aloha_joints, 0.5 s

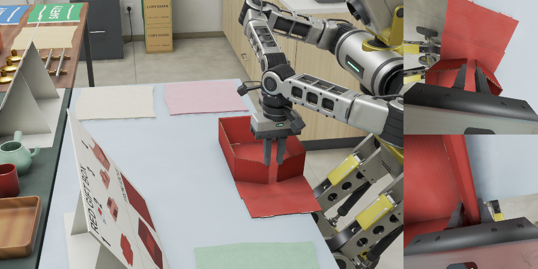R joints 107 13 -102 108 -76 76 -89, 347 16 20, 0 3 -100, 0 -100 -3, 32. L joints 111 57 -101 111 -77 93 -34, 406 242 74, 0 0 -100, 100 6 0, 20. Torso joints 229. Base. Camera 753 1302 739, -14 -87 -48, -99 16 -1
[1.939, 0.993, -1.755, 1.933, -1.340, 1.617, -0.588, 0.19, 1.871, 0.232, -1.783, 1.878, -1.331, 1.329, -1.557, 0.29, 0.229, 0.000, 0.000, 0.000]

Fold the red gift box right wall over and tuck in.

[1.938, 0.993, -1.756, 1.933, -1.341, 1.616, -0.597, 0.22, 1.865, 0.258, -1.781, 1.897, -1.339, 1.310, -1.560, 0.14, 0.229, 0.000, 0.000, 0.000]
